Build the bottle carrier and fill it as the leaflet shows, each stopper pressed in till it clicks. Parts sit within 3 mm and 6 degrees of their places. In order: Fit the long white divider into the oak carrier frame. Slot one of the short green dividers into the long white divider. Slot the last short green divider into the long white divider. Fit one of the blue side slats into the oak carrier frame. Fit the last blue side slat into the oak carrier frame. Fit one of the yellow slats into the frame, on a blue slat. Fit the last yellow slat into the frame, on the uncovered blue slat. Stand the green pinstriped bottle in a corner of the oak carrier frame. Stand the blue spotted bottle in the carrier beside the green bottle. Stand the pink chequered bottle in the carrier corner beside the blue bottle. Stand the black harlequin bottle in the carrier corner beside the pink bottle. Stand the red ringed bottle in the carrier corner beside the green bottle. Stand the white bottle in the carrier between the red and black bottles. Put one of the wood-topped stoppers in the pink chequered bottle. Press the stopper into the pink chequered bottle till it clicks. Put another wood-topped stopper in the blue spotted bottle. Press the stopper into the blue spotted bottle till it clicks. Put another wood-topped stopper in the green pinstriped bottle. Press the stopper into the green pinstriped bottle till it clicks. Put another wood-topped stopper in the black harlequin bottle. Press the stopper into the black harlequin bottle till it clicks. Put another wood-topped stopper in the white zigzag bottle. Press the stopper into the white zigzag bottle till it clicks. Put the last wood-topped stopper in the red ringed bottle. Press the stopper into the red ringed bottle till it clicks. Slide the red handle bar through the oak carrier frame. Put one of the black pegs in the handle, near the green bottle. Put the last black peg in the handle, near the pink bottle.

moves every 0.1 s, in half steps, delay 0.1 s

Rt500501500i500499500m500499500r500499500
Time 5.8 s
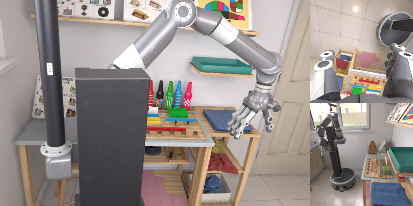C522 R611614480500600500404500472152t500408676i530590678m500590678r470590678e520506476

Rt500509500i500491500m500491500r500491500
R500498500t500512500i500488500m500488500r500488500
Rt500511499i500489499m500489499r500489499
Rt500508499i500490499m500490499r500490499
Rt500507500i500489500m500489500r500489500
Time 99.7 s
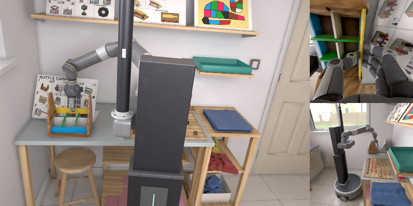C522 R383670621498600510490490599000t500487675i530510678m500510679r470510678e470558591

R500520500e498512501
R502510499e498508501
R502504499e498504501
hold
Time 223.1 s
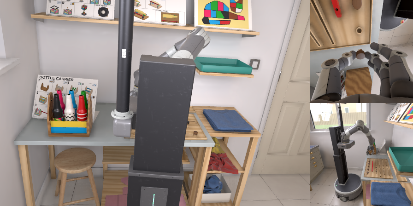C522 R474667603479597488496487401021t500474676i530533678m500518679r470532678e561539583

R422434506
R420436508
R419438506
R416440506
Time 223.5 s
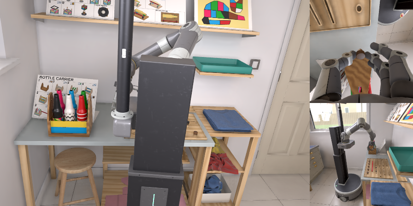C522 R456653605479597488496487401021t500474676i530533678m500518679r470532678e550533585

R418440507
R418440507e451494512
R416442506
R415444507
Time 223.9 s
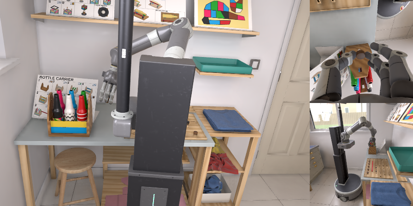C522 R438639606479597488496486401021t500474676i530533678m500518679r470532678e538529587

R412446507
R409450506498500501500
R408456507
R406462506
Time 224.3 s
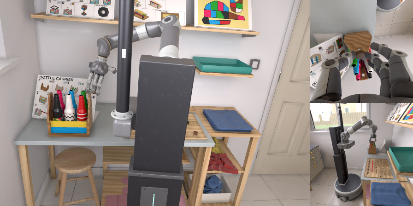C522 R418627608479597487496485401021t500474676i530533678m500518679r470532678e524528589

R404468505e422514509
R402474507e418522507
R400480508
R399486506498498501500
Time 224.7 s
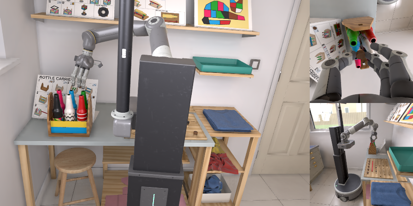C522 R396621609479597486496485401021t500474676i530533678m500518679r470532678e505531591

R398492505
R399502506
R406512506
R432526504
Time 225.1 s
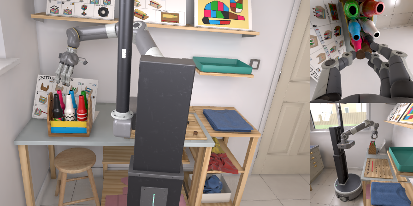C522 R373620611479597484497483401021t500474676i530533678m500518679r470532678e483539590

R462534503501500502500
R487524502
R498510501
hold
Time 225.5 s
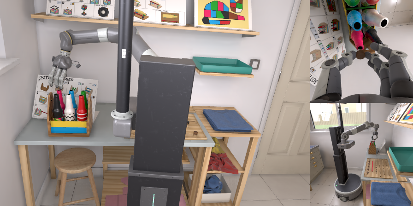C522 R366626611479597484497484401021t500474676i530533678m500518679r470532678e472546588

hold
hold
R502504496506500501500
R504508492510500500500e512492503
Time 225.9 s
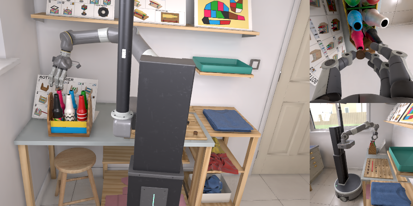C522 R366626611479597485497485401021t500474676i530533678m500518679r470532678e472545588

R505512494
R502516499
R500518503
R500518500
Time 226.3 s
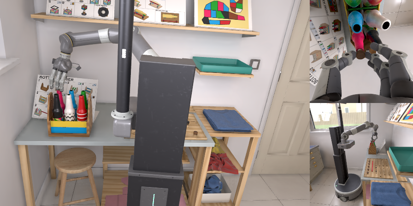C522 R366629610479597489497488401021t500474676i530533678m500518679r470532678e474545589

R502512499
hold
hold
R500500500
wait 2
Rt500501500m500498499
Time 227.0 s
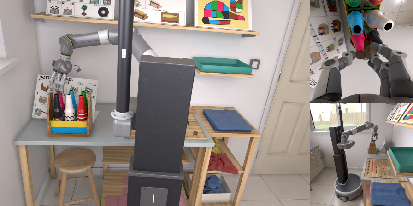C522 R366631610479597489497488401023t500474676i530533678m500520679r470532678e474546589

Rt500499500m500499500
Rt500499500i500502500m500501500r500502500
Rt500498500i500503500m500502500r500503500
Rt500497500i500505500m500503500r500505500
R502498499t500492500i500505500m500509499r500506500
R502490499i500502500m500513499r500502500
R501482502t500495500i500498500m500510499r500498500
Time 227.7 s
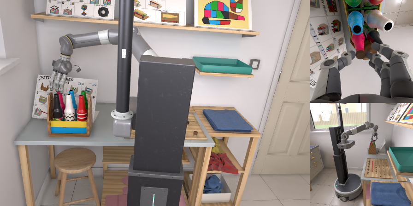C522 R366631610479597489497488401030t500470676i530537678m500523680r470537678e474546589

R500476507i500495499r500495500
R501474514i500495500r500495500
R502482529496502501500
R503496540493502500500i500498500m500500499
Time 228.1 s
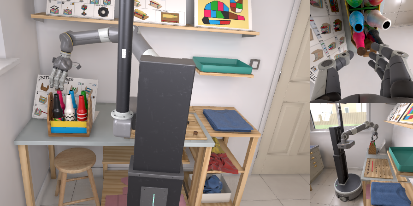C522 R366626612479597489497488401045t500465676i530534678m500533679r470534678e474544588

R503510538494500502500
R500516523497500502500
R502520509
R501522502
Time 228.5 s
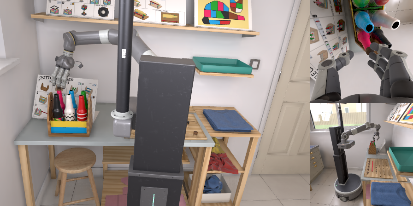C522 R367627619478596485497484401044t500465676i530533678m500533678r470532678e472549589

R501532502
R500540503m500500502
R500538503m500499503
Rm500499504
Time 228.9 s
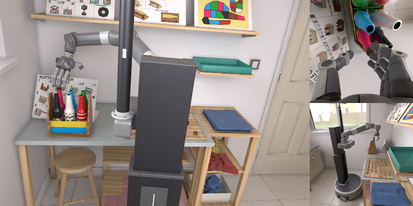C522 R367629619477596484497482402045t500465676i530533678m500533675r470532678e472551590

Rm500499505
hold
R500532503m500499506
R500514503
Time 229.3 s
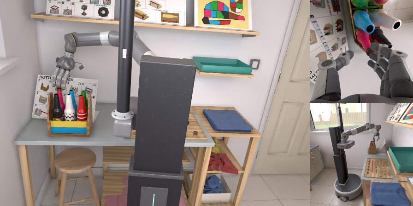C522 R367629619476596482497481402044t500465676i530533678m500533676r470532678e472551590

R500492503m500499505
R500470500506500498500
R510452497e513470498
R544456492502502499500m500500498e552460508
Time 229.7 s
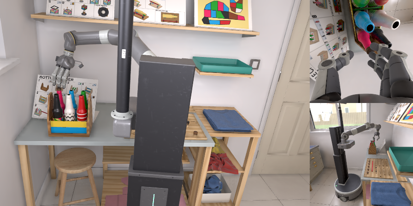C522 R367626619478596484496482402044t500465676i530533678m500532681r470532678e472549589

R579478488499504498500e586454517
R596498487497506500500m500501497
R601512484
R599522482497504500500
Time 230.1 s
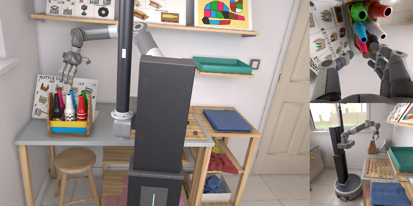C522 R381620617477596485493483402044t500465676i530533678m500532679r470532678e488539592

R601526484497504500500
R600528487496504498500e594486504
R600528489496506498500e588490501
R598528491497506500500e587488492
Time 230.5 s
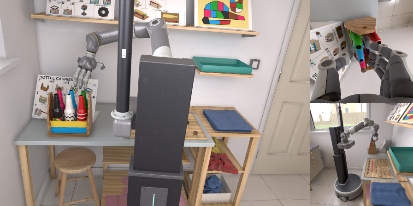C522 R404625613477596485490482402044t500465676i530533678m500533678r470532678e510533593

R600530489499504498500e583488487
R600534489499506498500e578492486
R597536492498506497500e574492484
R595538493499506496500e562494483
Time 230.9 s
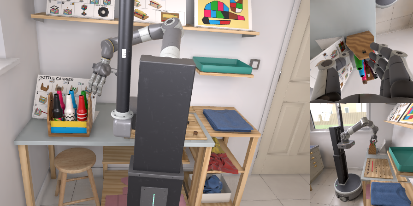C522 R426632611476596485485481403044t500465676i530533678m500533678r470532678e529531590

R592542493501506494500e558494481
R594544491500506493500
R592546493500508493500
R590546492500508493500
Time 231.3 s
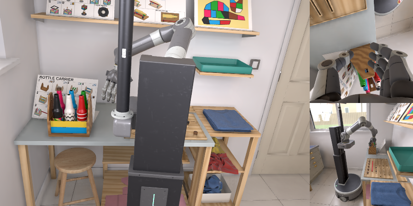C522 R447642609479597486480482404044t500465676i530533678m500533678r470532678e543529586

R591546491500508493500
R591548491500508493500
R590550492500506493500e539506483
R588550493500506493500e536510485
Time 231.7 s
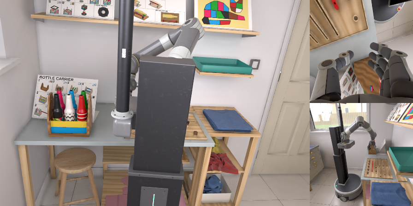C522 R468652607483598487473483405044t500465676i530533678m500533678r470532678e553528581

R587552492498508491500e533508487
R587554492501510492500
R584556492501510492500
R581560494498508491500
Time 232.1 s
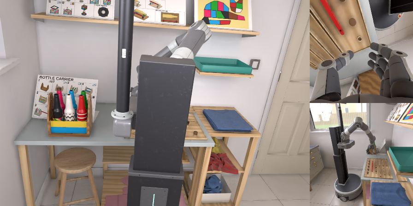C522 R487664605487598488466484407044t500465676i530533678m500533678r470532678e561531578

R575564493498508491500
R556564495500508493500e508526511
R538556497501506494500e502530516
R517534499501504494500e498520514
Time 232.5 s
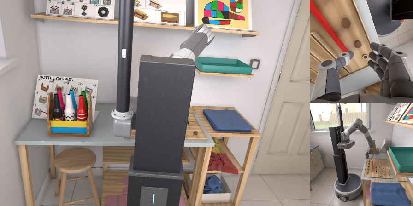C522 R503678604492599487460485410044t500465676i530533678m500533678r470532678e564536578

R506512501e495506506
hold
hold
hold
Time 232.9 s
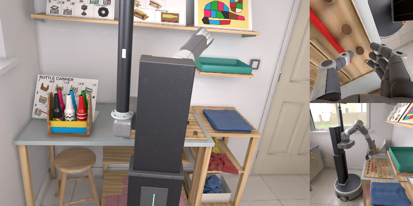C522 R506683604494599488458486411044t500465676i530533678m500533678r470532678e564538580

hold
R497516500
R497532500500498500500
R498536501
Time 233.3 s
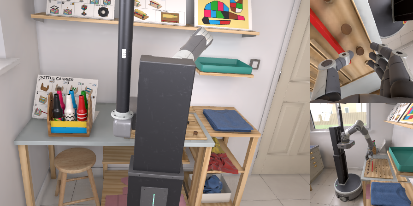C522 R505685604494599488458486410044t500465676i530533678m500533678r470532678e564539581

R498530501
R500518500
hold
hold
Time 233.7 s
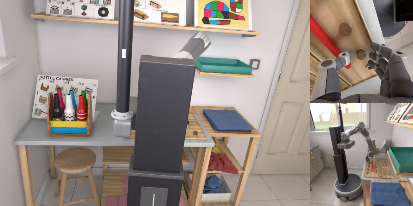C522 R505691604494599488458486410044t500465676i530533678m500533678r470532678e563544584

hold
Rt500510500m500492502
hold
Rm500491501
Rt500505499m500488499
Rm500489498
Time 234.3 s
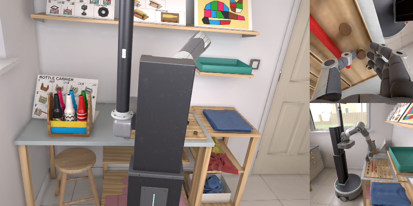C522 R505691604494599488458486410029t500473676i530533678m500526680r470532678e563544584

Rm500490498
Rt500503499m500487497
Rt500505499m500487497
R500500500t500507498m500486496
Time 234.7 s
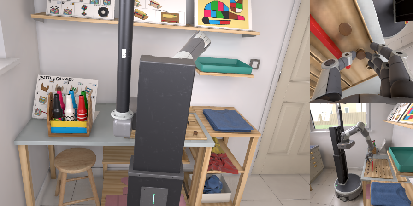C522 R505691604494599488458486410023t500473676i530533678m500519679r470532678e563544584

Rt500509498m500485495
Rt500511497m500483494
Rt500512496m500483493
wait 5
R500490500
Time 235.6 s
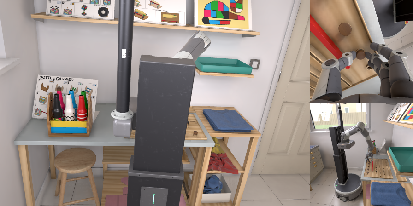C522 R505691604494599488458486410021t500474676i530533678m500519679r470532678e563544584

R498476501
R496456501t500502500m500494498
R487440502500496500500m500491497
R461430502500494500500t500504499m500487495e486460485
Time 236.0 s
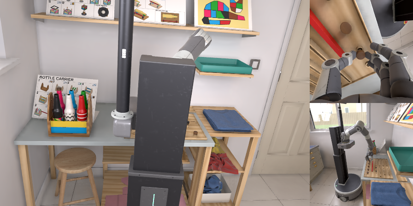C522 R505685604494599488458487410022t500474676i530533678m500519679r470532678e563539582

R435426504498492501500t500507498m500484494e475466494
R419430506497492500500t500509497m500483493e465472504
R413434508497492500500t500512496m500483493
R410438508498492501500
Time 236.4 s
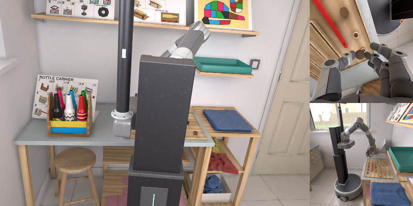C522 R492669605494599487463486408022t500472677i530533678m500517679r470532678e557531580

R409440506498492501500
R406444506498492501500
R406446509498492501500
R406446509500492500500e446498518
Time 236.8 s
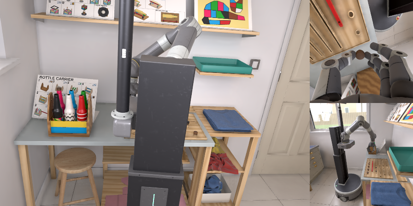C522 R472656607495599486469485406021t500473677i530533678m500517679r470532678e546527583

R405446507500492500500e445498517
R405448507498492501500
R405448507498494501500
R405448507498494501500
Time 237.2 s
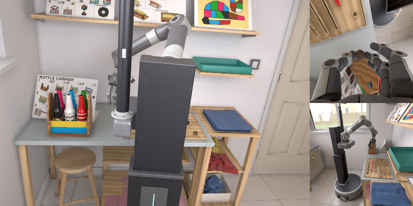C522 R451644608496599485475485404021t500473677i530533678m500517679r470532678e533526586

R405450507500492500500
R403454508500494500500
R402456507500494500500e427514510
R401460505500494500500
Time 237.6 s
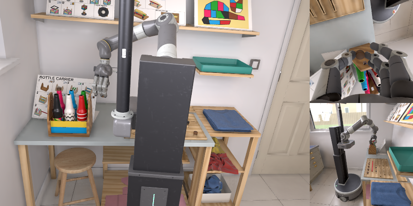C522 R429632610497599484480484403021t500473677i530533678m500517679r470532678e517526589

R399462506501494502500
R396468506501494502500
R395472507501496502500
R395482507500496500500
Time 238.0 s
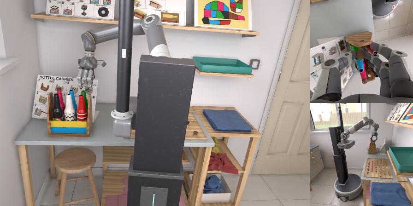C522 R407624612498599484485484403021t500473677i530533678m500517679r470532678e498530589

R398492505500494500500e404544490
R424512502501494502500e430542493
R456528501e459534499
R482522503
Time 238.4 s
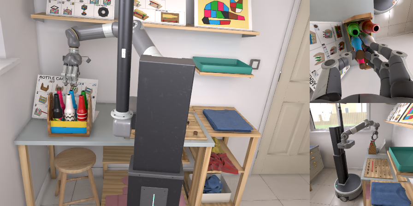C522 R385623612499599483489483402021t500473677i530533678m500517679r470532678e477539587

R497510502
R502502499501498502500
R502500499
hold
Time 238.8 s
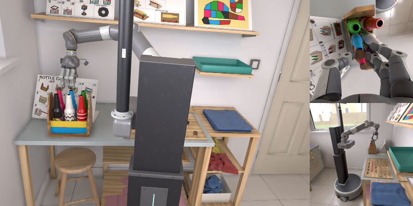C522 R383626613498599484489483402021t500473677i530533678m500517679r470532678e475542588

hold
R502502496506502501500
R504506492511502502500
R505510494508500501500
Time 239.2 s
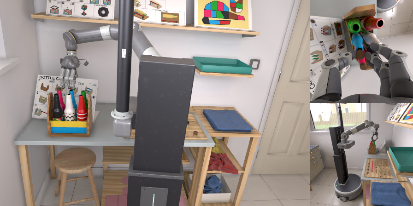C522 R383626612498599486489486402021t500473677i530533678m500517679r470532678e475541588

R503514498
R501518502
R500518500
R502512499
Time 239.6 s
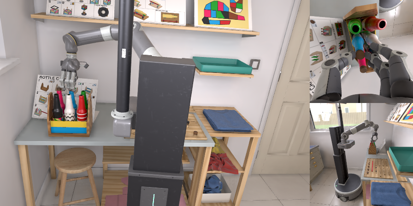C522 R384630612497599489489489401021t500473677i530533678m500517679r470532678e477540588

hold
R500500500
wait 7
Rt500501500m500498500
R502498499t500499500m500499500
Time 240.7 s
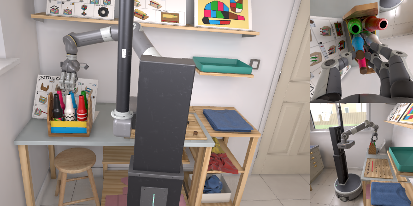C522 R384631612497599489489489401021t500473677i530533678m500517679r470532678e477541588

Rt500498500i500502500m500501500r500502500
Rt500498500i500503500m500502499r500503500
Rt500497499i500505500m500503499r500505500
R500498500t500493499i500506500m500510499r500506500
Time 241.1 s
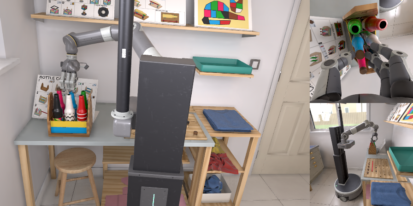C522 R384631612497599489489489401025t500470677i530534678m500519679r470534678e477540588

R500492500t500494499i500502500m500513499r500502500
R500484500t500496500i500498500m500511500r500498500
R502476506t500499500i500495500m500506500r500495500
R502472516497500500500i500495500r500495500
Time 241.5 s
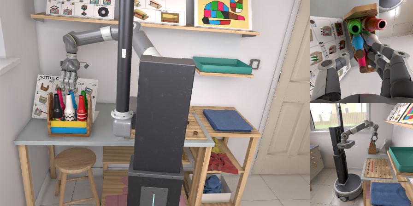C522 R384629612497599489489489401042t500465676i530538678m500531678r470537678e477540588

R504482532494500499500
R504498542494500499500
R505510536494502499500
R503516523
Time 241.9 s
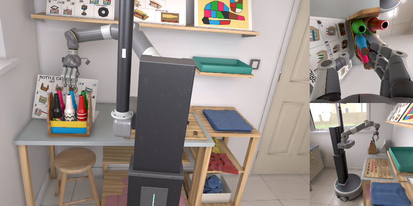C522 R384625618498599486489486402044t500465676i530533678m500532678r470533678e475541588

R502520509
R500524503500500500500
R501528502
R501536502
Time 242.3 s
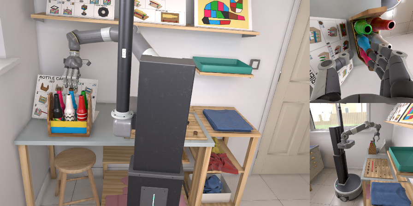C522 R385628621497599484489484402044t500465676i530533678m500532677r470533678e474545589

R501536502
hold
R500532503m500501504
Rm500501505
